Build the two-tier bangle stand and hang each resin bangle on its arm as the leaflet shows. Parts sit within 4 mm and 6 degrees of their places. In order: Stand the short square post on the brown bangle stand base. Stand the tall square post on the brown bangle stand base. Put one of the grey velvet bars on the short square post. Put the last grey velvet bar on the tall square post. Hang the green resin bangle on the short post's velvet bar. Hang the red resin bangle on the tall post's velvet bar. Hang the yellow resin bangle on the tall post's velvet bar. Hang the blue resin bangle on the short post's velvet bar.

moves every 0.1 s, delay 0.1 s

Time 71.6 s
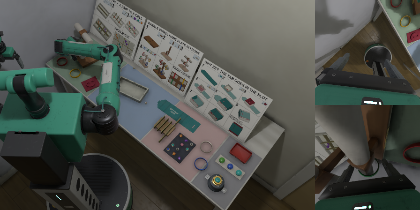C557 R367843586507568573432557454089e444782505 L311792497500600501600500497110e246714433

R491479476501504506500
R486483479502506510500
R480490483503508513500
R479493486503509515500
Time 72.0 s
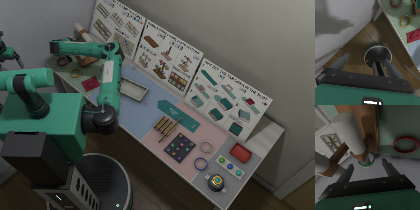C557 R363835577506567574426552458089e446778506 L311791497500600501600500497110e246714433

R479498487503509515500
R481501489503509516500
R484506490503509516500
R486510492504509516500
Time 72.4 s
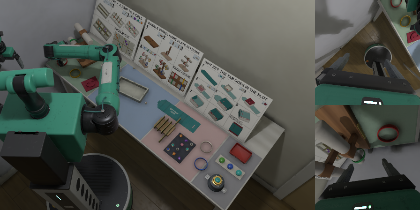C557 R354834572501564577411536471089e442782505 L311791497500600501600500497110e246713434

R488514492504509516500e492519497
R489518493503509516500e489512498
R492520494503509515500e491507498
R494520495503508513500e491506498
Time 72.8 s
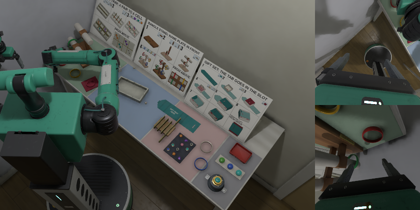C557 R348840570498560580402516485089e439789504 L311791497500600501600500497110e246713434

R496516496502506510500e491502499
R498510497501503506500e495501499
R500504498501501503500e496499500
R501500499e498500500
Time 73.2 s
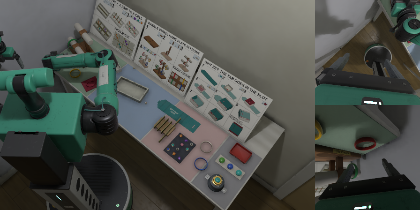C557 R346847568496557582400502494089e436790504 L311792497500600501600500497110e246713434

hold
hold
R501504499
R501511499e495500499
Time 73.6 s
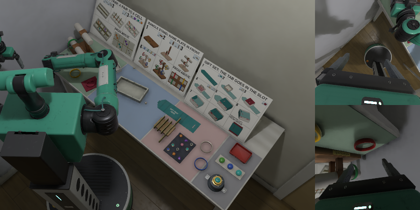C557 R346847568496556583400501495089e436790504 L311791497500600501600500497110e246713434

R501519499e490499499
R500522500e490504498
R500523499
R501518499
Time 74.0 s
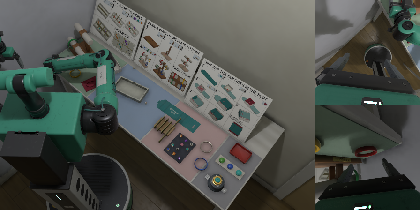C557 R346855568496556583400501495089e433790504 L311792497500600501600500497110e246713434

R501512499
R501506499
R501502499
hold
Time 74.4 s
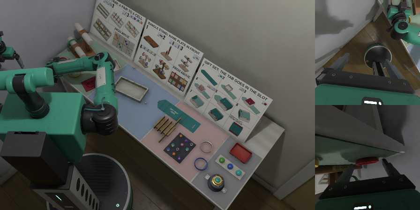C557 R346861569496556583400501494089e432794503 L311791497500600501600500497110e246713434

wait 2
R501499499500501500460
R501499499500501500460
R501499498500500500460
R501499499500500500460
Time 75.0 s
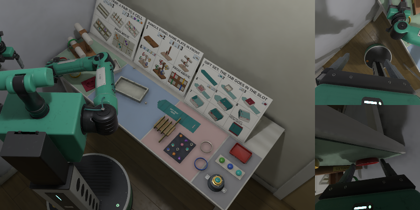C557 R346861569497556583400501495070e431794503 L311791497500600501600500497110e246713434

R501499499500500500490
R500499499500500501490
R500497499500500501490
R501493499
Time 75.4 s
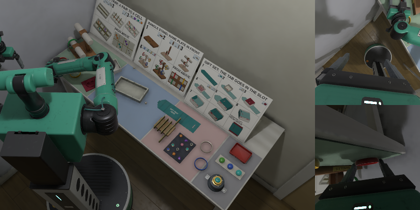C557 R346861568496556583400501495069e432794503 L311791497500600501600500497110e246713434

R502487499499503503500
R502481499497508507500
R502478499496512511500
R501478499496513513500
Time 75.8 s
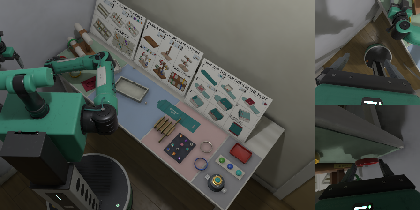C557 R346857568498558582400496500069e432792503 L311791497500600501600500497110e246713434

R502479500496514514500
R503479501495514514500
R504479503495514514500
R505480506496514514500
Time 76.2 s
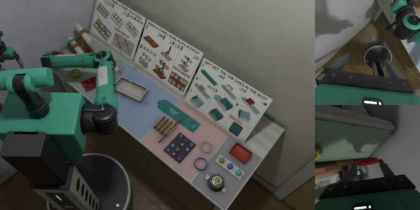C557 R346848569502563578405477521069e433791504 L311791497500600501600500497110e246713434

R506481507496514513500
R507481507496514513500
R507481507495514514500
R506481507495514514500
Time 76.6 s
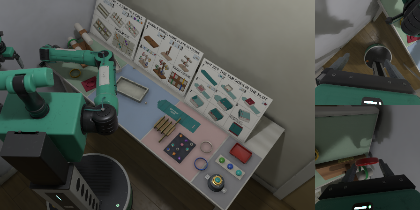C557 R348841572504568573417462541069e434791504 L311791497500600501600500497110e246713434

R506481508496514514500
R507481508496515514500
R507482508495514514500
R507482508495514514500
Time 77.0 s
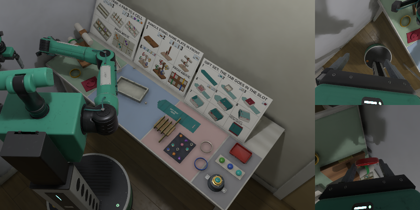C557 R351833575504574567437450560069e435790504 L311791497500600501600500497110e246713434

R508483509496514514500
R508483510496514514500
R509484510495514513500
R509485510495514513500
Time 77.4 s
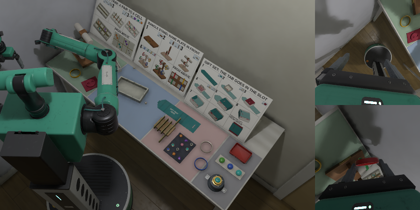C557 R354827579502579561462444574069e436789504 L311791497500600501600500497110e246713434

R509486511496514514500
R509486512496514514500
R509485512496514514500e496502500
R509485512496514514500
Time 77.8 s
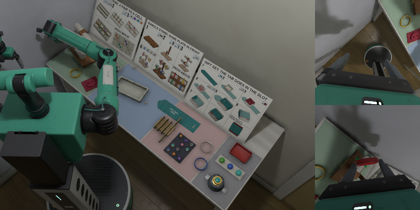C557 R357821584498583556489445583069e437788504 L311791497500600501600500497110e246713434

R509486512496514514500
R510485512496514514500
R510485512495514514500
R510485512495514514500
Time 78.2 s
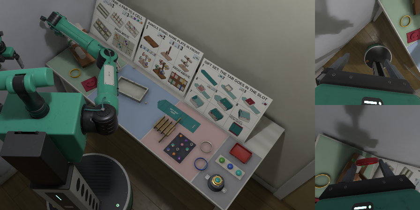C557 R361816589492586551517451585069e437788504 L311791497500600501600500497110e246713434

R509486512496514514500
R510486512496514514500
R511487513495514514500
R511487513495514514500
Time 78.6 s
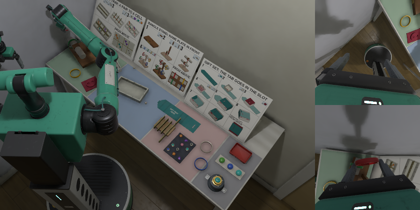C557 R364811595485587548543463582069e437786505 L311791497500600501600500497110e246713434

R510488513496514514500
R511488513496514513500
R512489514496514513500
R512489514496514514500
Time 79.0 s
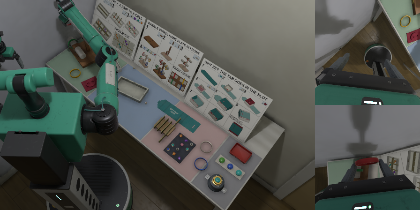C557 R368806601477586546565479573069e436784505 L311791497500600501600500497110e246713434

R510493514496513513500
R508498513497511511500
R504502510498507507500
R501504507499504504500
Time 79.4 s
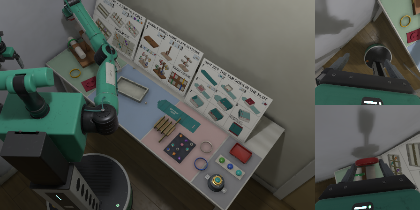C557 R372804607470584546580496560069e435782505 L311791497500600501600500497110e246713434

R500504503
hold
hold
hold
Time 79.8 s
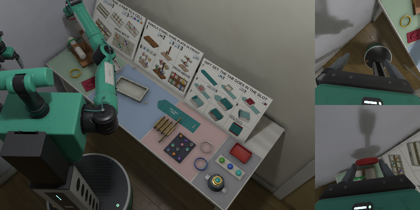C557 R372806610469583546582499557069e434781505 L311791497500600501600500497110e246713434

R501499498
hold
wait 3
R501502498500500501500
R500507498
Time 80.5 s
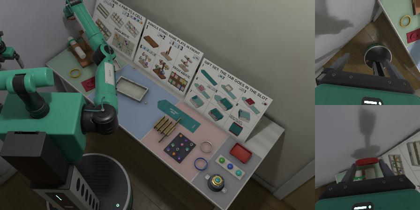C557 R372806610469583546582499557069e434781505 L311791497500600501600500497110e246713434

R500514498501500501500
R500519499501499501500
R501522499
R500522499
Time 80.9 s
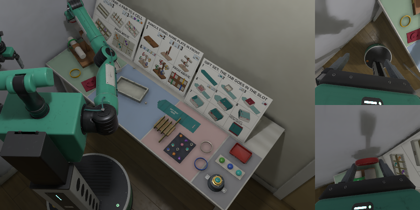C557 R372813610468583546582500557069e435785505 L311791497500600501600500497110e246713434

R500520498
R501517498
R503513496
R504511494
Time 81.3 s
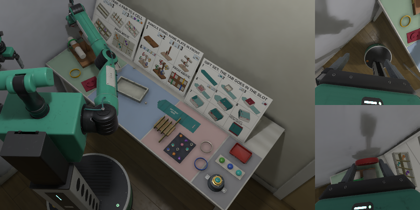C557 R372821610468583546582500558069e435790504 L311791497500600501600500497110e246713434

R507505490
R511501485e519517497
R515499479e526522495
R517500476
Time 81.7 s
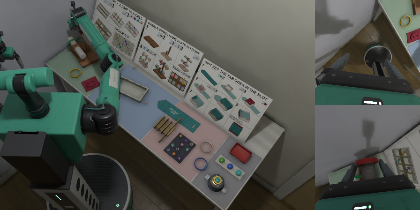C557 R375824605468582547582500557069e441796503 L311791497500600501600500497110e246713434

R516501478
R513503482
R508504489
R504503495500500500520
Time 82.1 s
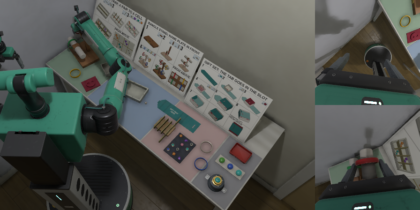C557 R380825597468582547582500557069e452804501 L311791497500600501600500497110e246713434

R501501498
hold
hold
hold
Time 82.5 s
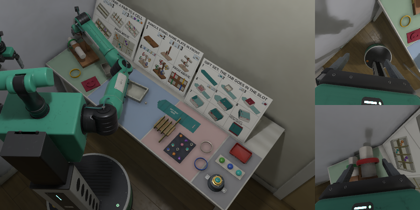C557 R381825597468582547582500557089e454805501 L311791497500600501600500497110e246713434

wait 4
R501499499
hold
hold
R501499499500500501460
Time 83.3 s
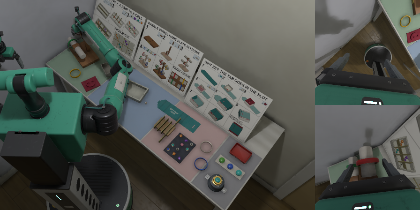C557 R381825597468582546582500557089e454805501 L311791497500600501600500497110e246713434

R501499499500500501460
R501499499500500500460
R501498499500500500490
R501498499500500500490
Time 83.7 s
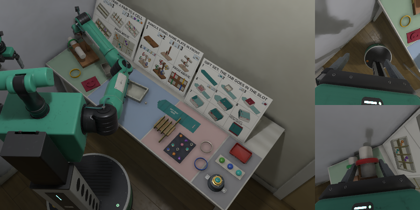C557 R381825597467582546582500557069e454805501 L311791497500600501600500497110e246713434

R501498499500500500490
R501498500
R501498501
hold
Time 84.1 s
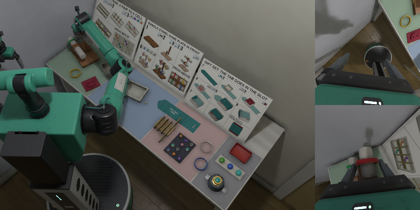C557 R381825597467582546582500557069e454805501 L311791497500600501600500497110e246713434

R501500500
hold
hold
hold
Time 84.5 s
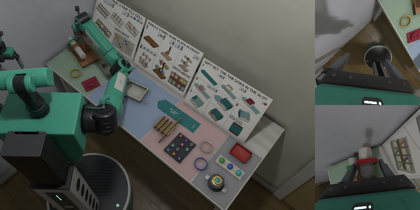C557 R381825598467582546582500557069e453805501 L311791497500600501600500497110e246713434

R501499499500500500520
hold
hold
hold
R501497498
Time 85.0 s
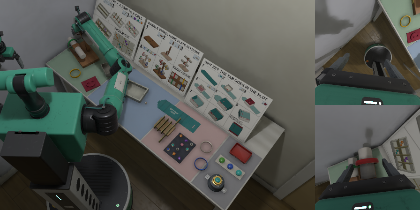C557 R381826598467583546582500557089e453804501 L311791497500600501600500497110e246713434

R502491497
R504484494
R506474489500499499500
R505467484499498498500
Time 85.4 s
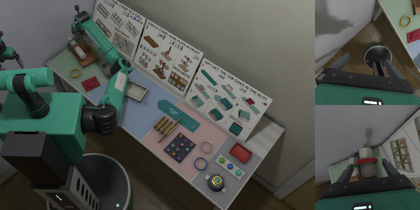C557 R381823597467583546582500557089e454803501 L311791497500600501600500497110e246713434

R500471477496497495500
R493481471494494491500
R487490466492491487500
R485497464491490485500
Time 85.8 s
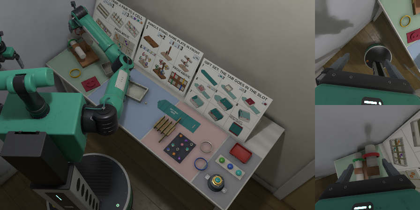C557 R381812588471587541579497561089e456798503 L311791497500600501600500497110e246713434

R485502464490490485500e477490503
R486506464490490485500
R487511466490490485500
R488515467490490485500
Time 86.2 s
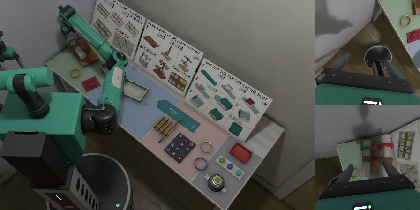C557 R374812574485596525568491573089e448793504 L311791497500600501600500497110e246713434

R489519468490490485500e482491500
R492522469490490485500e485487501
R495525470490490485500e486483502
R497528472490490485500e485484501
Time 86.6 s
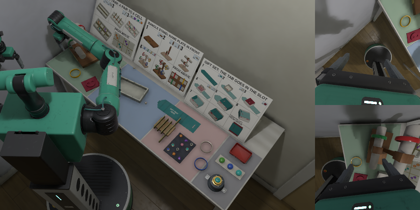C557 R369820561504599510554489583089e441789505 L311791497500600501600500497110e246713434

R499529474490490486500e485485500
R502529476490490486500e484487499
R505531478490490485500e480491498
R508531480491491485500e481493497
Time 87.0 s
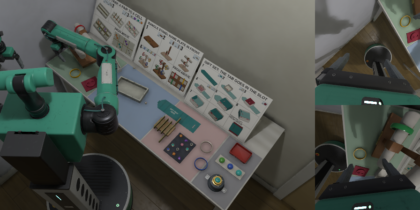C557 R368832551524597498539492592089e435783505 L311791497500600501600500497110e246713434

R510531482491491486500e480495497
R512529484491491487500e479496497
R509522487493493490500e484499496
R506513492496496494500e489500497
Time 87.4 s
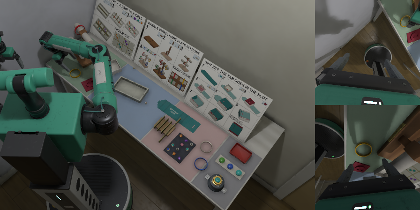C557 R371845543544589490525498597089e428781504 L311792497500600501600500497110e246713434

R503506496498498497500e492502498
R502502498e495502499
Re498500499
hold
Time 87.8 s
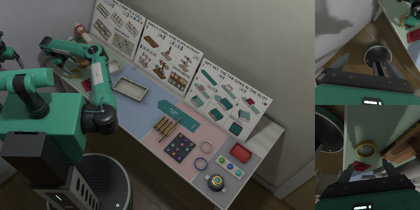C557 R372849541550586489521501598089e425781503 L311792497500600501600500497110e246713434

hold
R500504500500500501500
R499510500
R499517499501500501500
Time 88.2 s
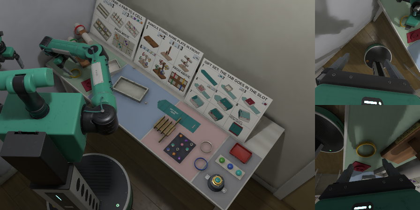C557 R372850541549586489521501598089e425781503 L311791497500600501600500497110e246713434

R499521499501500501500
R500521499
R500517499500500501500
R501512499
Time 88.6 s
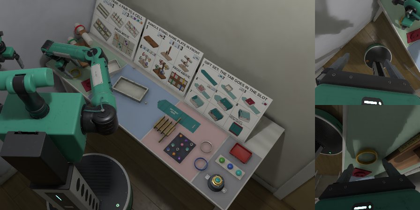C557 R372858542549587489521500598089e423785503 L311791497500600501600500497110e246713434

R501506500
R501502499
hold
hold
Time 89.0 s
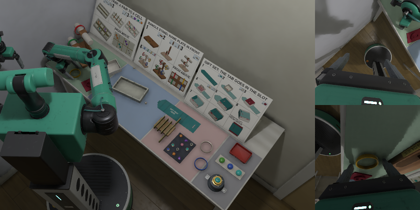C557 R372862542548587489521501598089e423787502 L311791497500600501600500497110e246713434

hold
R501499499500500500460
R501499499500500500460
R501499499500500500460
R501499499500500500490
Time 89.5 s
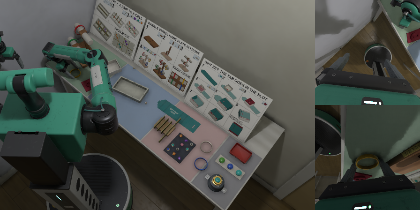C557 R372862542548587489521501598069e423787502 L311791497500600501600500497110e246713434

R501497499500500500490
R501493499501500501490
R500487499503501504500
R500481500505504508500
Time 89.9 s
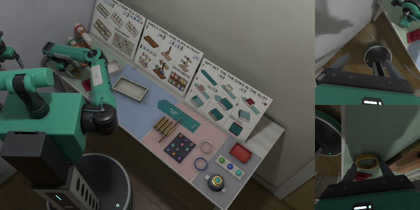C557 R372860542547587490521500598069e423787502 L311791497500600501600500497110e246713434

R499477500507506512500
R500476499509506514500
R502476498510506515500
R505478495509507515500
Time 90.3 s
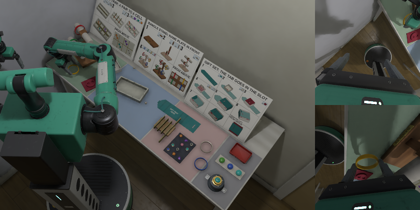C557 R371851542532595498529493596069e435781505 L311791497500600501600500497110e246713434

R508480494509507516500
R512483493509507516500
R514484494509507516500
R515485496509507515500
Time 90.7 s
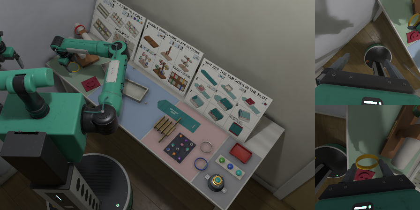C557 R374844540510599509541487591069e454777505 L311791497500600501600500497110e246713434

R516485499509507515500
R517486502510507515500
R517487506510506516500
R518488508510506516500
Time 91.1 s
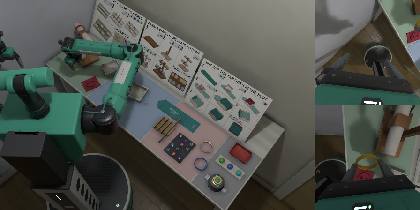C557 R381838541490597524552485584069e473777502 L311791497500600501600500497110e246713434

R519489510509507515500
R519489512509507515500
R519489513510507515500
R519489513510507516500
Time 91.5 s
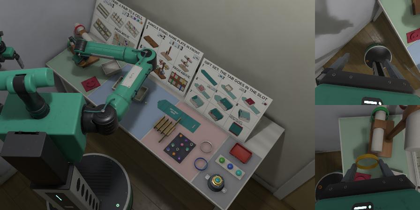C557 R389833546473588538563486576069e490780496 L311791497500600501600500497110e246714434

R520488513510506516500
R520488513510506516500
R520487513510507515500
R519487512510507515500
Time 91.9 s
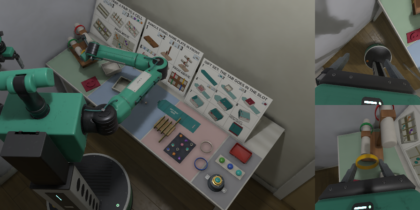C557 R397829551459574553573491568069e504786487 L311791497500600501600500497110e246714434

R519487513510507515500
R517487513510506515500
R513488515508505513500e510513487
R506491517506504509500e503509495
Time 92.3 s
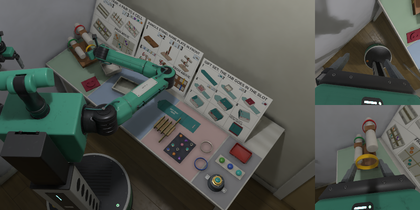C557 R404824557452556567580498560069e513793478 L311791497500600501600500497110e246714434

R500494516504503506500e495507502
R495498511
R496498507
R498498502
